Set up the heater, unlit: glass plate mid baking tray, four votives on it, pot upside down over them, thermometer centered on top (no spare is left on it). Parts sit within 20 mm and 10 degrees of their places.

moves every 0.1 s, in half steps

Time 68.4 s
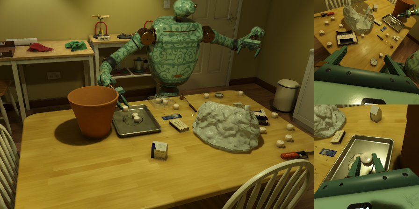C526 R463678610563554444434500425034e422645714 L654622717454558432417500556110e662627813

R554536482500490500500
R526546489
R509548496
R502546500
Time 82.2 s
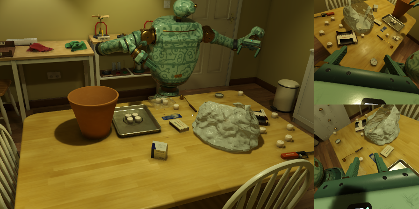C526 R504627646581558491490500401044e414615703 L654621717454558432417500556110e662627813

R524464518502494498500
R512482508
hold
hold
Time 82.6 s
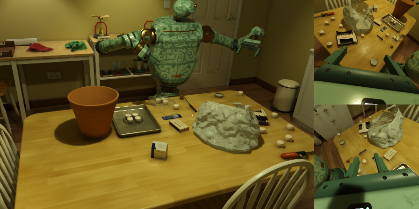C526 R507622648582557494492500400044e414613701 L654622717454558432417500556110e662627813

hold
B500498500
B502493500
B504485500
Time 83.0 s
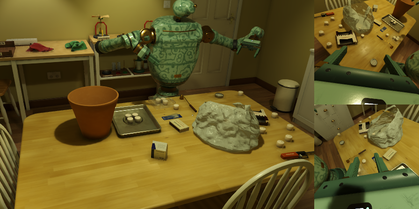C526 R506622648582557494492500400044e413614701 L653622716454557432417500556110e661627813

B505477500
B507470500
B509462500
B510455500
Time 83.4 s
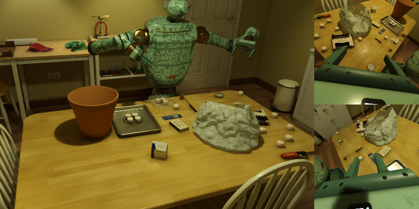C526 R494622640582557494492500400044e403614694 L641622708454557432417500556110e650627806

B511449501
B513444501
B514440500
B515436500
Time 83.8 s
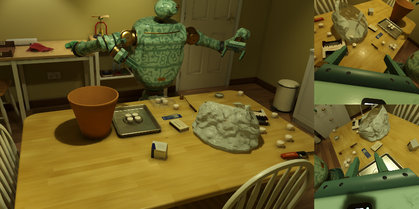C526 R476622628582557494492500400044e383614680 L623621696454557432417500556110e630627793

B516433500
B516431500
B516429500
B516429500
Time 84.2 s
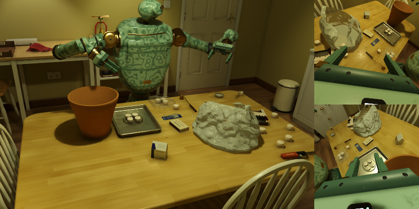C526 R451622611582557494492500400044e358614663 L598622679454557432417500556110e605627776

B516430500
B516431500
B516434500
B515438500
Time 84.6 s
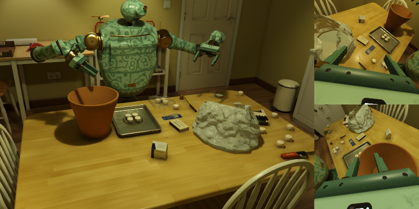C526 R426622594582557494492500400044e333614647 L573621663454558432417500556110e580627759

B513442501
B512447501
B511452500
B510459500
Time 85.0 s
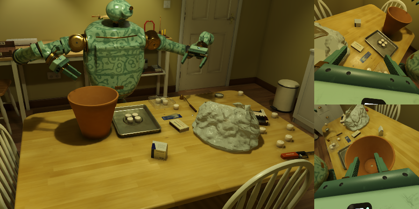C526 R406622581582557494492500400044e314614633 L553621650455558432417500556110e561627746

B508466500
B506474500
B504481500
B502489500
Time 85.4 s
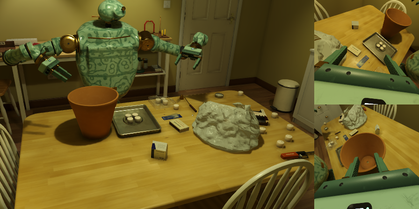C526 R396622573582557494493500400044e304614626 L542621642455558432417500556110e551627739

hold
hold
hold
hold
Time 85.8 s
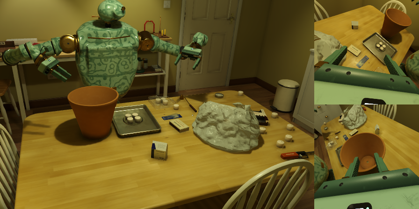C526 R396622573582557494492500400044e303614626 L543622643454558432417500556110e550627739

hold
R498502502514506499540 L489502498510494510500
R496506503532514496540 L477506496521488523500
R493512503550520495540 L462510493533482535500
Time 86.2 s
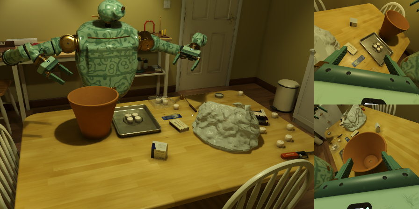C526 R395622574582557496488511401085e303614626 L540622642453559434415489552110e550626738

R491516504560526495526 L453512490541478543500
R493516503566528494500 L449512489546476548500
R493516505568530493500 L450512491548474550500
R493516505568530493500 L449510489548474550500
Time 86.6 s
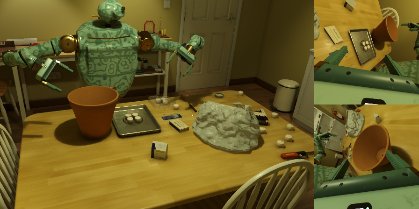C526 R393626575585552506469560426110e303615626 L528625639441560447421442522110e553621735

R493516503568530493500 L447510490546474550500
R493514503568528491500 L449510489546474548500
R493514503568528493500 L449510489546474548500
R493514503566528494500 L449508487546474550500
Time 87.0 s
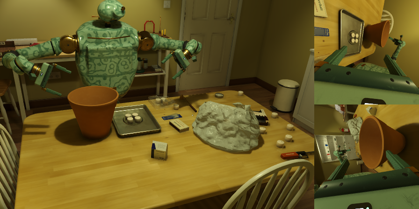C526 R392630575590542512462588473110e302615628 L517628637429553454447417485110e556616732

R492514501566530494500 L451508487546474550500
R492514501568530493500e495510515 L451508487546474548500
R492514501568528493500e495510515 L450508485546474548500
R492514501568528493500 L450508485548474548500e507472484
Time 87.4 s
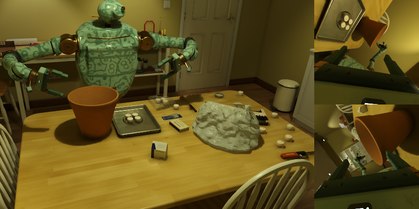C526 R390633575594532510466590527110e301616631 L506629634420541457485416448110e557609730

R492514500568528493500 L456510482548474548500e503514485
R492516500568524495500 L457512478551476545500
R492516501569520497500 L456514474555480543500
R492516501571518499500 L457516467558484540500
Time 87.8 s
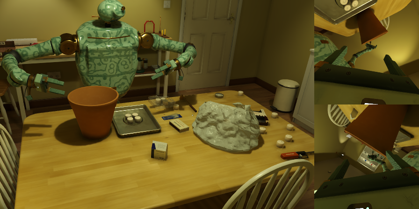C526 R389636575596525508476569568110e300616633 L498632630415531458516438423110e557618724

R492514501573514501500 L458518463562488537500
R491514504573508501500 L460520461565494535500
R491516504573506501500 L463522456565498531500
R491516504573504501500 L465524454567498530500
